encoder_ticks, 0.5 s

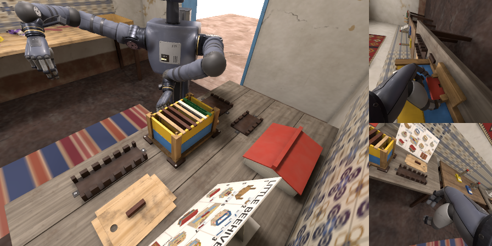R joints -34 109 49 94 117 -66 -17, 520 -381 297, 0 0 -100, 82 57 0, 31, tips 15 24 125, 24 70 126, 6 70 126, -10 40 66, -21 39 60. L joints 98 9 -124 134 37 -101 86, 398 69 52, 35 53 -77, -83 55 0, 45, tips 14 -6 124, 14 -86 126, 6 -45 63, -10 -42 56, -22 -41 51. Torso joints 631. Base. Camera 1048 266 635, -73 -13 -67, -21 98 4
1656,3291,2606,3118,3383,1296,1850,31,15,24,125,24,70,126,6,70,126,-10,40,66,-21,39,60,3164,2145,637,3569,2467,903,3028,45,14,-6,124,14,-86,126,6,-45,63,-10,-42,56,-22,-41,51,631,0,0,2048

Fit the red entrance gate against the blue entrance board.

1656,3291,2607,3118,3384,1296,1850,86,15,-4,125,24,97,126,6,97,125,-10,40,66,-21,39,59,3163,2146,636,3569,2466,905,3028,54,14,1,124,14,-94,126,6,-44,68,-10,-40,59,-21,-39,53,631,0,0,2048
